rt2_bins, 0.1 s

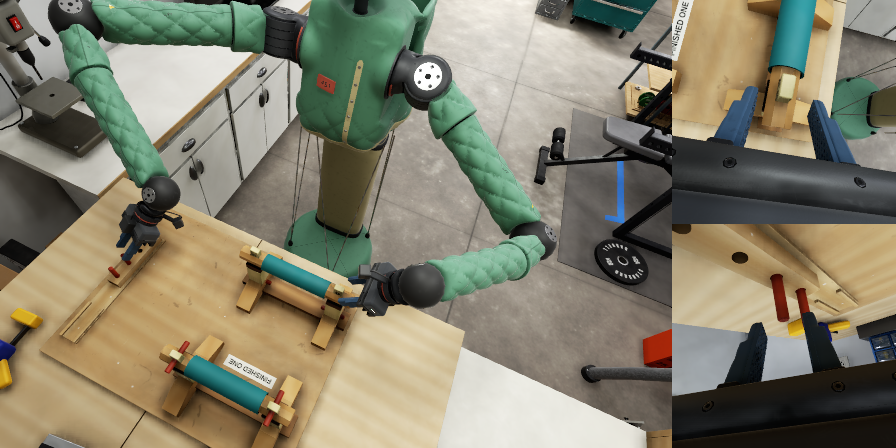R 828 -315 104, 59 -35 -72, 51 86 0, 36. L 718 284 217, 0 -63 -78, -100 1 0, 50. Base. Camera 1084 326 1018, -54 -15 -83, -41 91 10

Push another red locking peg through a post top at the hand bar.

0 129 127 124 128 128 128 172 128 128 128 128 128 128 140 128 128 128
